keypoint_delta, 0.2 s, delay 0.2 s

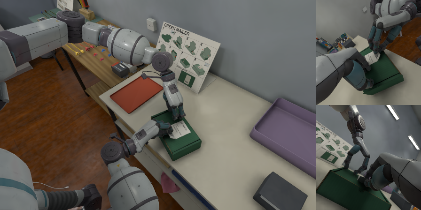R -12 677 435, 66 65 37, 57 -76 31, 0, tips 21 48 153, 30 65 154, 6 63 155. L 23 686 542, 0 100 1, -47 0 89, 32, tips 21 -31 153, 30 -84 155, 6 -83 154. Base. Camera 778, -6 75 65, 100 7 0

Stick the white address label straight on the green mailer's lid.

R505500498495502503500495506t501509497i499494498m500498498 L511482465504499497498499504t501499500i499500500m500500500 B500500500
